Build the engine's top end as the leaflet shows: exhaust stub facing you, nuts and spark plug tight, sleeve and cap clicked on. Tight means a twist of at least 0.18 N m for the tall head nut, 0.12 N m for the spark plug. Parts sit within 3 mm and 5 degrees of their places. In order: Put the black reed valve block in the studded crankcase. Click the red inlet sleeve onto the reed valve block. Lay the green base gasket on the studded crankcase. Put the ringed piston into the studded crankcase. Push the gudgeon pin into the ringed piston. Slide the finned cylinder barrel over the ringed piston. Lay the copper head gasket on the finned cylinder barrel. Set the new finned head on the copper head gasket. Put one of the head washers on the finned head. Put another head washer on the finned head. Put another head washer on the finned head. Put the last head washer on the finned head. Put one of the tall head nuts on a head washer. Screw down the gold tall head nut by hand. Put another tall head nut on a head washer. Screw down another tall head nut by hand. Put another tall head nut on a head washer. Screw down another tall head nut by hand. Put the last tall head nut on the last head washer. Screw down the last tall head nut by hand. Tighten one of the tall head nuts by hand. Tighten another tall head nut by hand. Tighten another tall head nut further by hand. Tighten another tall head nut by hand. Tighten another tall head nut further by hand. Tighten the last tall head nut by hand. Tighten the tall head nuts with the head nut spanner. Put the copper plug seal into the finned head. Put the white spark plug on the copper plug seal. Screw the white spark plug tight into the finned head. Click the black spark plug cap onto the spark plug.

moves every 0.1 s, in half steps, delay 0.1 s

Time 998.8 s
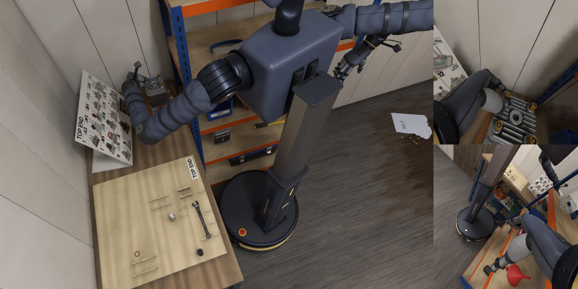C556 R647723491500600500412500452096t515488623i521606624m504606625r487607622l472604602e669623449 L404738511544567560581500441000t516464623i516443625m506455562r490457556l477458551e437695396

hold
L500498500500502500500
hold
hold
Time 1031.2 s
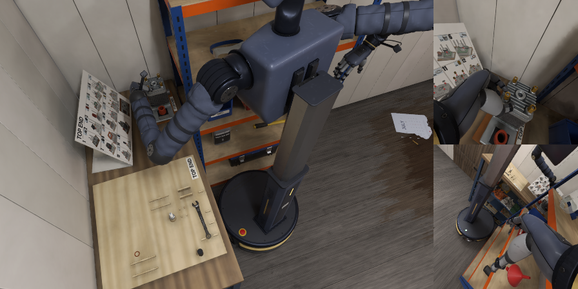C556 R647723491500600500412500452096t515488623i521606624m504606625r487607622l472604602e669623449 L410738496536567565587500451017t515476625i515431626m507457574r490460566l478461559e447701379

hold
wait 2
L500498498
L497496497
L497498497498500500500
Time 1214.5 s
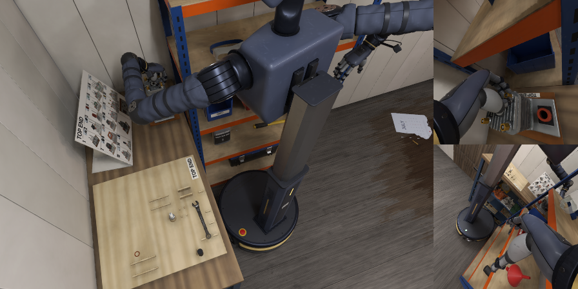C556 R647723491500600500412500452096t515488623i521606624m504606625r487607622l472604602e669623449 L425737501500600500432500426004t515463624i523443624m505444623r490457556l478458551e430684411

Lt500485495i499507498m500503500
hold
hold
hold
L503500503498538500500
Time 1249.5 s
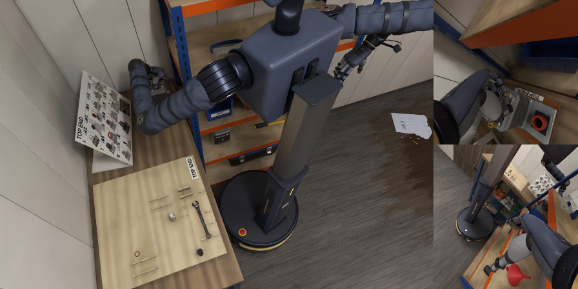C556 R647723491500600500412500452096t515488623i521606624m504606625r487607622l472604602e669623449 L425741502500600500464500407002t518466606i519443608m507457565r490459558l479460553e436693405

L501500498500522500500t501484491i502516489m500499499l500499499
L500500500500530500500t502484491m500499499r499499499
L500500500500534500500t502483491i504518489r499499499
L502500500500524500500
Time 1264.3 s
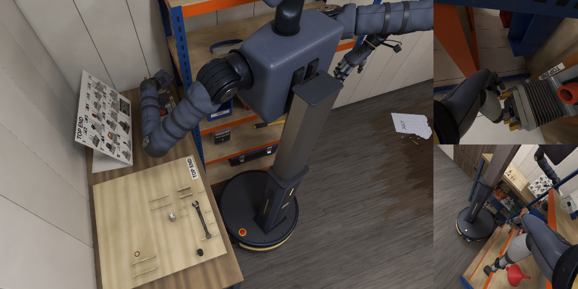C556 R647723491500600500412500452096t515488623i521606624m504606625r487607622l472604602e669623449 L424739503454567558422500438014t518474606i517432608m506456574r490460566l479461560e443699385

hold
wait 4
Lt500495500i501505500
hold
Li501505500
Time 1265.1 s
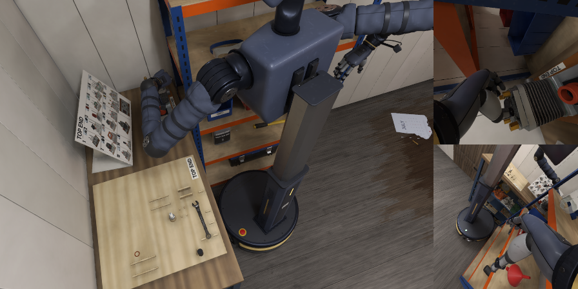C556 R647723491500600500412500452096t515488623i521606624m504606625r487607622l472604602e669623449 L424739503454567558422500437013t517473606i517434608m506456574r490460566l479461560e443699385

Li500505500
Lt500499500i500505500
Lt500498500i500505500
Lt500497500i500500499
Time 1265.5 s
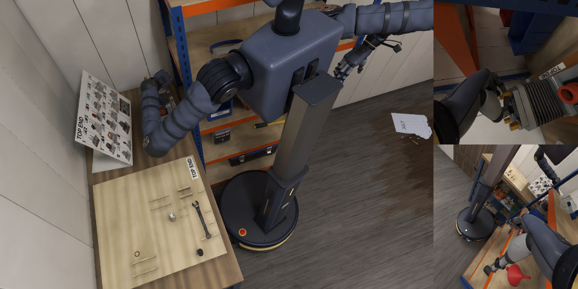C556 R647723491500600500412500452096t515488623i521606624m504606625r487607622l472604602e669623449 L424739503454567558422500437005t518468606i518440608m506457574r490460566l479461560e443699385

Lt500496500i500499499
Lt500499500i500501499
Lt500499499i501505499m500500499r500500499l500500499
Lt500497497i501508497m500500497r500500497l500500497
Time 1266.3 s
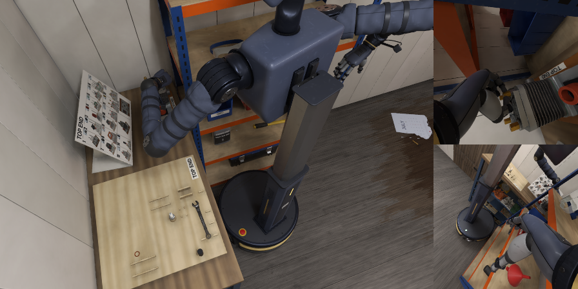C556 R647723491500600500412500452096t515488623i521606624m504606625r487607622l472604602e669623449 L424739503454567558422500437001t518466606i519442608m506456570r490460562l479461556e443699385

L500500498m500500497r500500497l500500498
Lm500500497l500500498
Lm500500497r500499497l500499498
hold
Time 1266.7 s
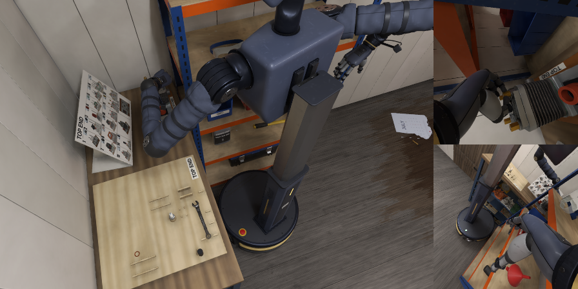C556 R647723491500600500412500452096t515488623i521606624m504606625r487607622l472604602e669623449 L424739503454567558422500437001t518466606i518442608m507456566r490460559l479460554e443699385

L500500498500508500500t502487493i503513492m500499498l500499499
L498500499500522500500t502480488i504520487r499499499l500499499
L498500499500526500500t503478486i505522484
L500500498t503477486i506523484m500500499r500499499l500499499
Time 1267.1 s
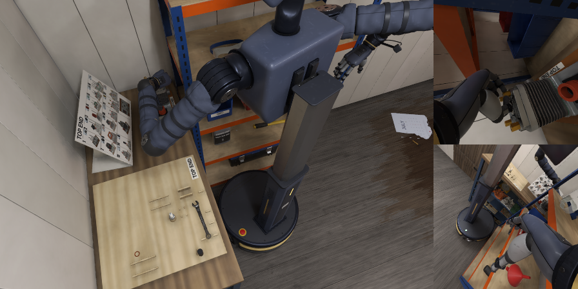C556 R647723491500600500412500452096t515488623i521606624m504606625r487607622l472604602e669623449 L424739503460567562416500446001t518465606i518442608m507455564r490458557l478459552e442698386

Li506523483r500499499
hold
Lr500499499
Lt503478485i505521484
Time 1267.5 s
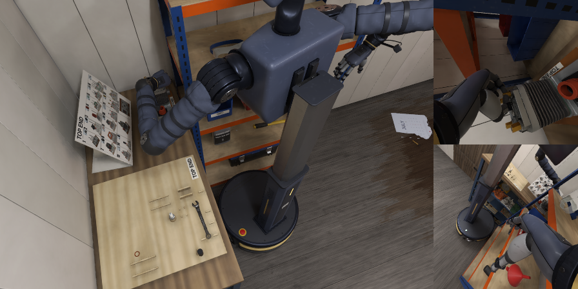C556 R648723491500600500412500452096t515488623i521606624m504606625r487607622l472604602e669623449 L425739503462567564414500449000t518463606i519445607m507455564r490457556l478458551e441697387

Lt501488493i502509495m500500501r500501501l500501501
Lt500500499i500498501m500501502r500501502l500501502
Lt500504499i499494500m500501503r500501503l500501502
Lt499510501i498491500m500501504r500501504l501501503
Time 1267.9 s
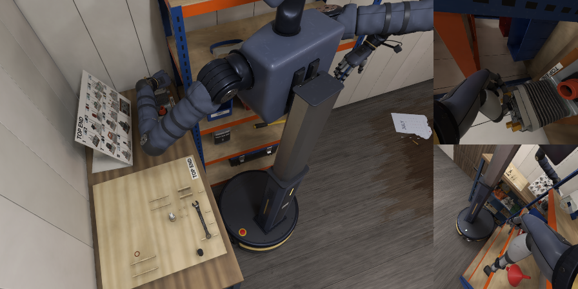C556 R648723491500600500412500452096t515488623i521606624m504606625r487607622l472604602e669623449 L425738503462567564414500449000t518463605i520444608m507456565r490458557l478459552e441697386

Lt499511501i498489500m500500506r500501505l501501504
Lt499506501m500500506r500501505l501501504
Li499497500r500501504l500501504
Lm499500503r500500502l500500502
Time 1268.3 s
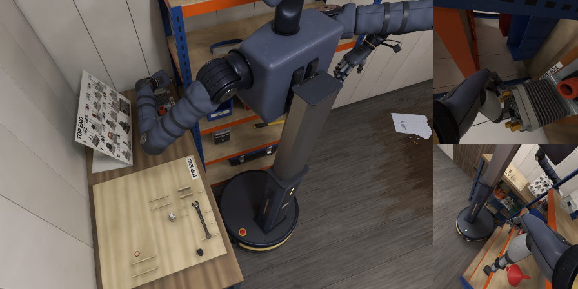C556 R647723491500600500412500452096t515488623i521606624m504606625r487607622l472604602e669623449 L424739503462567564414500449014t517473606i517432608m507457572r490459564l479461557e441697387

Lr500500502l500500502
hold
hold
hold
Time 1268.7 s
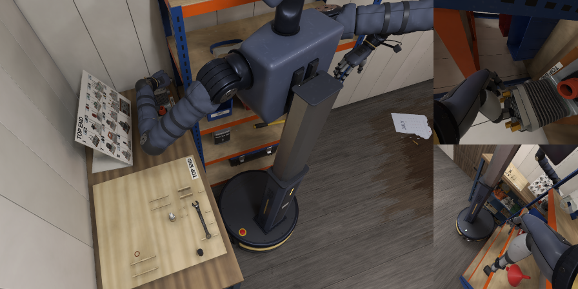C556 R647723491500600500412500452096t515488623i521606624m504606625r487607622l472604602e669623449 L425739503462567564414500449014t517473607i517432608m506457574r490460566l478461560e441697387

hold
L500500500486498493500
L498500500474494484500
L497500503469492481500
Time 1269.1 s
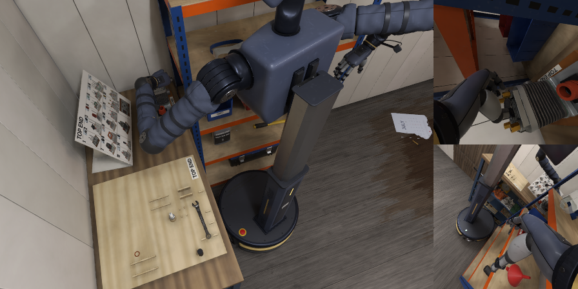C556 R647723491500600500412500452096t515488623i521606624m504606625r487607622l472604602e669623449 L425739503464572559415500448014t517473607i517432608m506457574r490460566l478461560e440697388

L499502504469492481500
L499500504469492481500
L500500502468492479500
L500500500468492479500
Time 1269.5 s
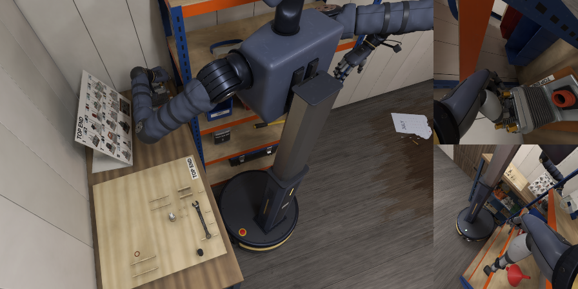C556 R647723491500600500412500452096t515488623i521606624m504606625r487607622l472604602e669623449 L425740503473589538418500442014t517473607i517432608m506457574r490460566l478461560e436694396

L499500502470492478500
L499500502470492478500
L499502502470494478500
L499502502470494478500
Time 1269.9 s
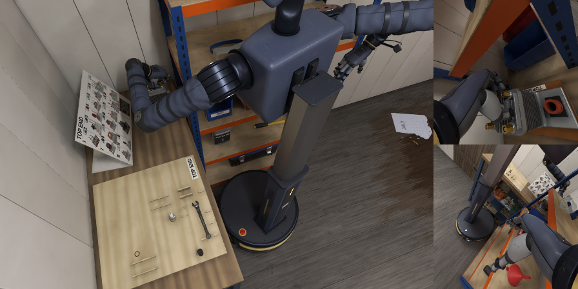C556 R647723491500600500412500452096t515488623i521606624m504606625r487607622l472604602e669623449 L425741502488598515422500438014t517473607i517432608m506457574r490460566l478461560e434691407

L499502502473492480500
L500500502483494488500
L500500500495498495500
hold
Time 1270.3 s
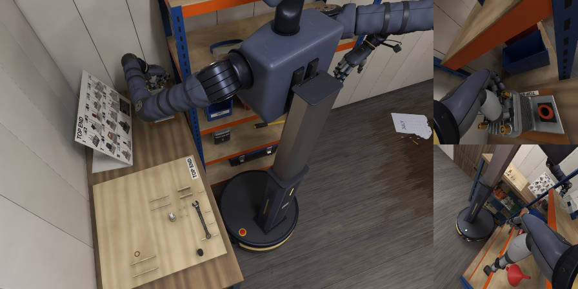C556 R647723491500600500412500452096t515488623i521606624m504606625r487607622l472604602e669623449 L425741502500600499424500434014t517473607i517432608m506457574r490460566l478461560e434689417

hold
hold
hold
hold
hold
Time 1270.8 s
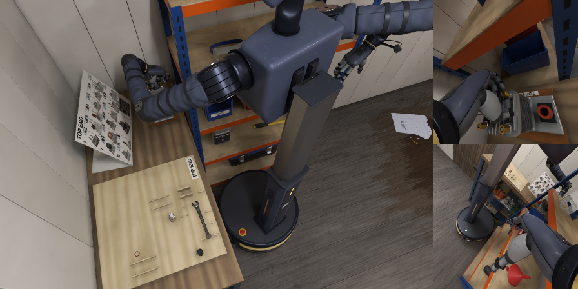C556 R647723491500600500412500452096t515488623i521606624m504606625r487607622l472604602e669623449 L425741502500600500424500435014t517473607i517432608m506457574r490460566l478461560e434689417

hold
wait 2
Lt501495500i501505500
hold
Lt500496500i500505500
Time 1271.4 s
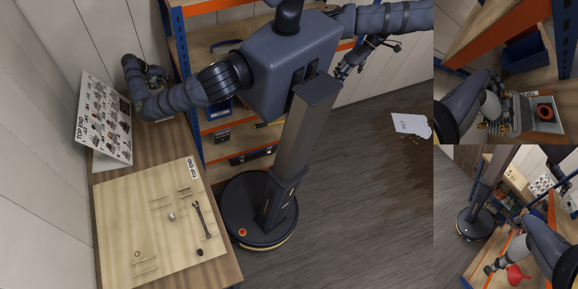C556 R647723491500600500412500452096t515488623i521606624m504606625r487607622l472604602e669623449 L425741502500600500424500435010t518471607i518435608m506457574r490460566l478461560e434689417

Li500505500
Li501505500
Lt500498500i501505500
Lt500497500i500505500
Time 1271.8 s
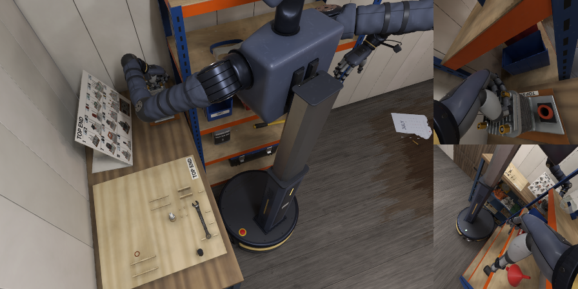C556 R647723491500600500412500452096t515488623i521606624m504606625r487607622l472604602e669623449 L425741502500600500424500435005t517468607i518440608m506457574r490460566l478461560e434689417

Lt500496500i499500500
Lt500500499i500502499
Lt501496497i501506496m500500498r500500498l501500498
Lt501493496i502510495m500500497r500500497
Lt501492496i502510495m500500497r500500497l501500497
Lt501491496i502510495m500500497r500500497
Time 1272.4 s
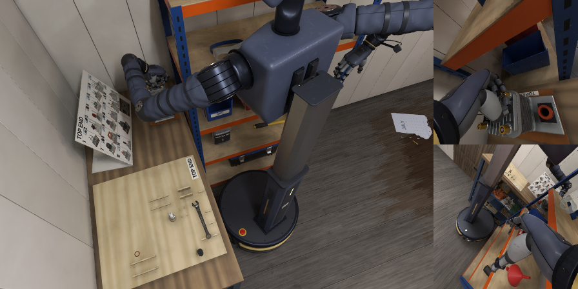C556 R647723491500600500412500452096t515488623i521606624m504606625r487607622l472604602e669623449 L425741502500600500424500435002t518466606i518442608m506457572r490460564l479461558e434689417

Lm500500497r500500497l501500497
Lm500500497r500500497
Lm500500497r500500497l500500498
Lm500500497r500500497l500500498
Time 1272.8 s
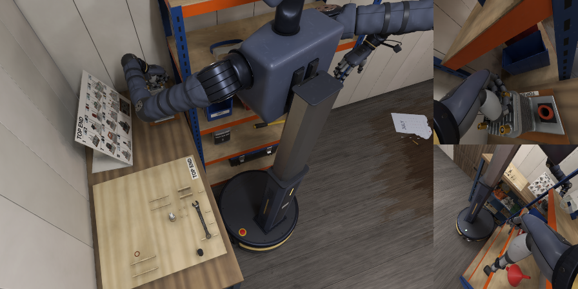C556 R647723491500600500412500452096t515488623i521606624m504606625r487607622l472604602e669623449 L425741502500600500424500435001t518466606i519442608m506457568r490460561l480461555e434689417

hold
Lm500500497r500499498l500499498
L500500498500508500500t502483490i504517488m500499498l500499499
L500500500500520500500t503473481i506526479m500499500r499498500l500499500
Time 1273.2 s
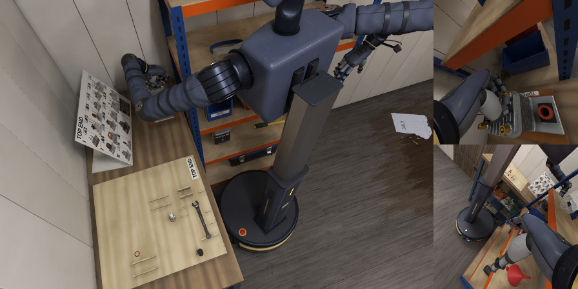C556 R647723491500600500412500452096t515488623i521606624m504606625r487607622l472604602e669623449 L425741502500600500424500435001t518466606i518442608m506456564r491459558l479460552e434689417

L500500500500530500500t505469475i508529473m500499500r499498499l500499499
L500500500500532500500t504468474i508530472
L502500500500526500500i508531471m500500499l500499499
L502500500
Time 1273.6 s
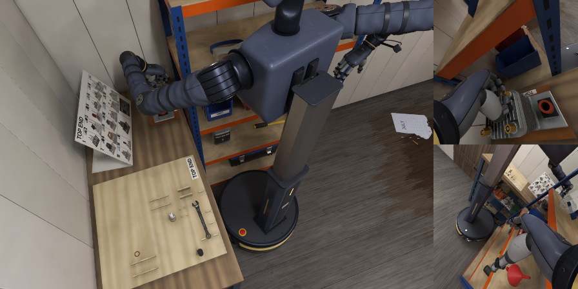C556 R647723491500600500412500452096t515488623i521606624m504606625r487607622l472604602e669623449 L425741502500600500412500452001t519464606i518441609m506455564r490457557l478459551e435687423

Lr500499499
hold
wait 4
L504500501498514500500
L504500501498526500500
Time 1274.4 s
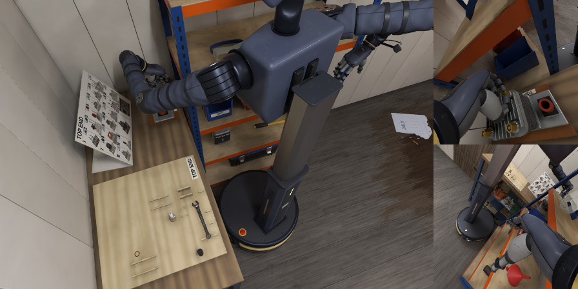C556 R647723491500600500412500452096t515488623i521606624m504606625r487607622l472604602e669623449 L425741502500600500411501454001t519463607i518440609m506456563r490457556l478458551e435686424

L504500501500528500500t503471474i509533469m500499499
L504500501500528502500
L504500499500518502500
hold
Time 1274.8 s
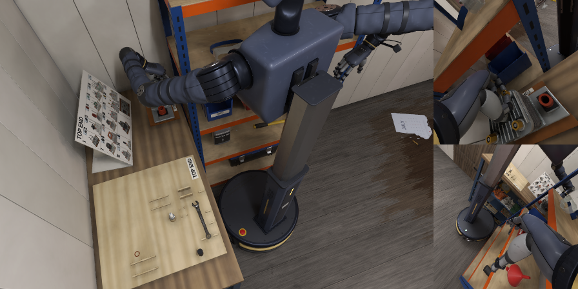C556 R647723491500600500412500452096t515488623i521606624m504606625r487607622l472604602e669623449 L425741502500600500404500473001t521464607i518440609m506455562r490457556l478458551e435683430

hold
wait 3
L504500499498514500500
L506500499498526500500
L505500497500530500500
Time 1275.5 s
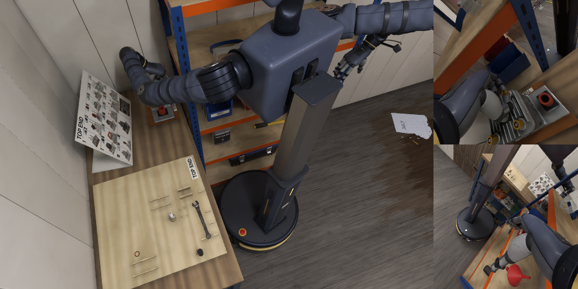C556 R647723491500600500412500452096t515488623i521606624m504606625r487607622l472604602e669623449 L425741503500600500403500477001t521463607i518440609m506455562r490457556l478458551e436682433

L505500497500528500500
L505500497498518500500
hold
Lt498471475i508534468
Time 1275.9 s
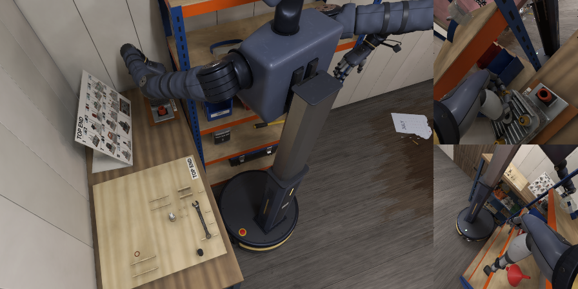C556 R647723492500600500412500452096t515488623i521606624m504606625r487607622l472604602e669623449 L425741503500600500400500494001t523464607i518440609m506455562r490457556l478458551e437680438

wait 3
L503500497
hold
hold
L502498500500500500500
hold
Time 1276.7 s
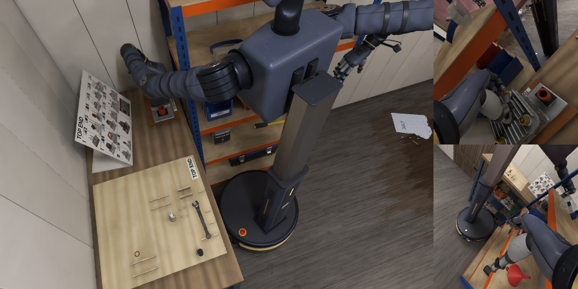C556 R647723491500600500412500452096t515488623i521606624m504606625r487607622l472604602e669623449 L425741503500600500400500494001t521463607i518439609m506455562r490457556l478458551e437680439

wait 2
Lt499481487i506525483
Lt499496498i501505498
Lt500501500i500499500
Lt500502500i500496500
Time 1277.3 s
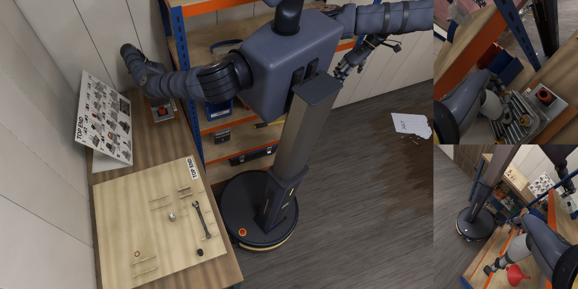C556 R647723491500600500412500452096t515488623i521606624m504606625r487607622l472604602e669623449 L425741503501600500400501494002t521464607i518440609m506455562r490457556l478458551e438680439

Lt500503500i500495500
L500500500t499507499i499494499m500501502r500501501l500501501
Lt497509499m500502506r500500503l500500503
Lt497506500m500502507r500501504l500501504
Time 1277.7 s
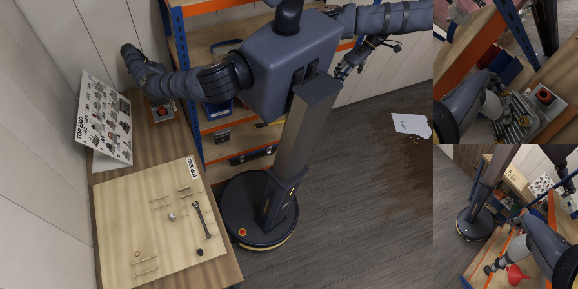C556 R647723491500600500412500452096t515488623i521606624m504606625r487607622l472604602e669623449 L426741502501600500400500494009t521468607i518434609m506455563r490457556l478458551e438680439

Lm500501507r500503505l501503504
Lt498500500m500500506r500502505l501502504
Lr500501505l501501504
hold
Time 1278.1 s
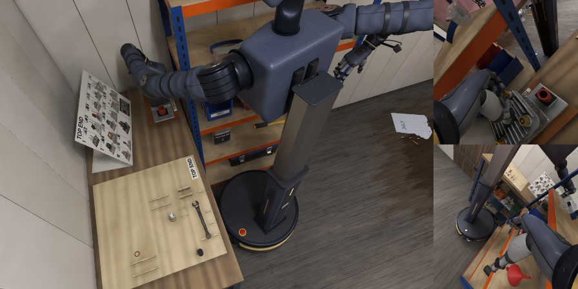C556 R647723491500600500412500452096t515488623i521606624m504606625r487607622l472604602e669623449 L426741502500600500400500495015t518474607i517432608m506457572r490460562l479461557e437680439

Lr500500502
hold
hold
L501480498
L501460498502500501500
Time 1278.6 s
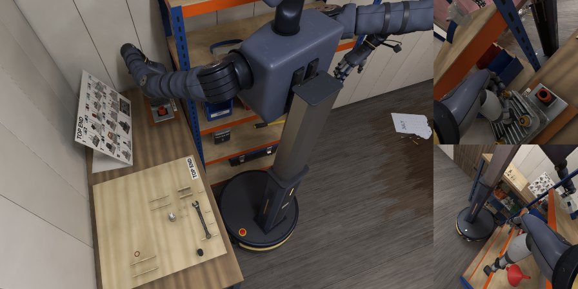C556 R647723491500600500412500452096t515488623i521606624m504606625r487607622l472604602e669623449 L425741502500600500400500495015t517474606i517432608m506457574r490460566l479461559e437680439

L501464496513494505500
L503480493524488507500
L502490491528486508500
L500494492530484507500
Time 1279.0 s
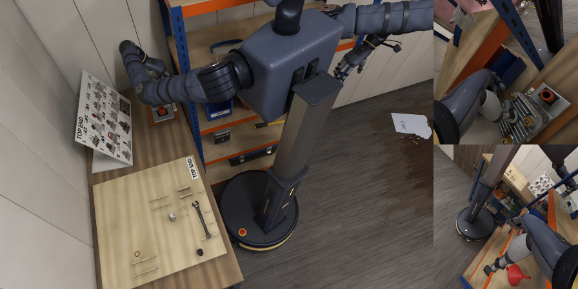C556 R647723492500600500412500452096t515488623i521606624m504606625r487607622l472604602e669623449 L426734502497600509401497490015t517474606i517432608m506457574r490460566l479461559e434682428

L503496493530484507500
L503494495530484507500
L503494495530484507500
L503496493531484509500
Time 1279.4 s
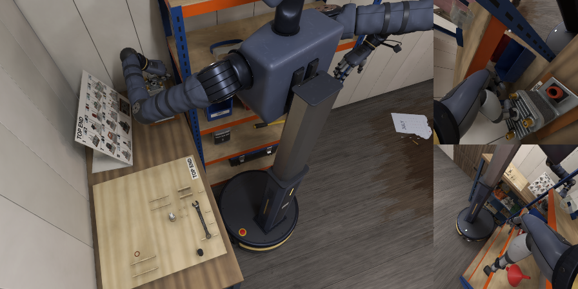C556 R647723491500600500412500452096t515488623i521606624m504606625r487607622l472604602e669623449 L426733502488595530403495477015t517474606i517432608m506457574r490460566l479461559e433688412

L503496493531484509500
L503496493530486507500
L503496493530486507500
L503496495531484509500
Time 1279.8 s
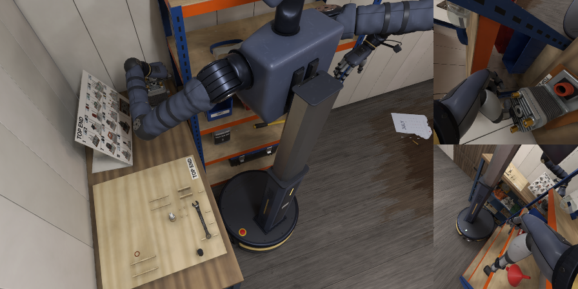C556 R647723491500600500412500452096t515488623i521606624m504606625r487607622l472604602e669623449 L426731501477585548407495465015t517474606i517432608m506457574r490460566l479461559e435692397

L503496497529484510500
L503498495527486508500
L503498495524488507500e517508459
L501498498520490506500
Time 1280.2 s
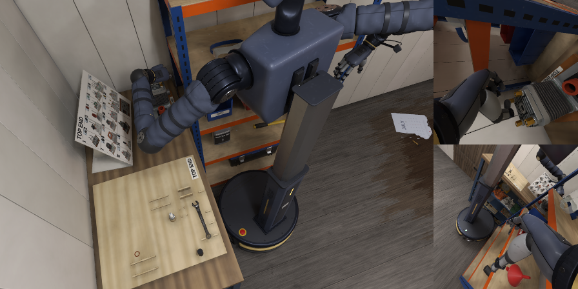C556 R647723491500600500412500452096t515488623i521606624m504606625r487607622l472604602e669623449 L426730500465571561412497453015t517474606i517432608m506457574r490460566l479461559e440695386

hold
L500500500
hold
L500500500500500500500
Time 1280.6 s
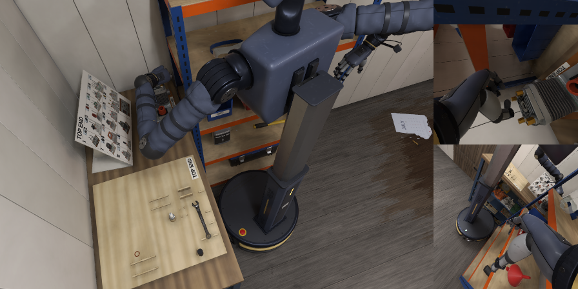C556 R647723491500600500412500452096t515488623i521606624m504606625r487607622l472604602e669623449 L426729500461564566414499449015t517474606i517432608m506457574r490460566l479461559e441696382

hold
hold
Lt501500501i500499501
Lt501506509i498492510
